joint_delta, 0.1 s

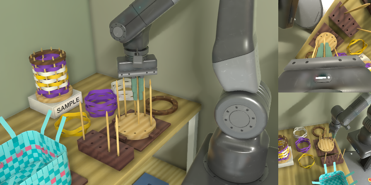R joints -3 14 115 1 51 57, 369 -48 161, 1 1 -100, 82 57 1, 5. Torso joints 462. Camera -23 680 613, 41 -78 -47, -89 -45 -4

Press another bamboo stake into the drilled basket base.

R529506523495473473495
